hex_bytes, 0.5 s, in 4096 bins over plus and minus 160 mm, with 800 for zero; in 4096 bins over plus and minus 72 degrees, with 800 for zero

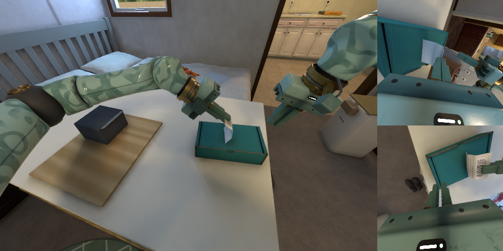R 232 255 293, -24 95 19, -94 -27 21, 8. L 103 262 320, 79 60 -13, 59 -80 -8, 0. Base. Head 14 42. Camera 390, -1 67 74, 100 2 0

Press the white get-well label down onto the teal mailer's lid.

7FE81880D800800800EB080580F7FC7F0803811FEF800800800800800
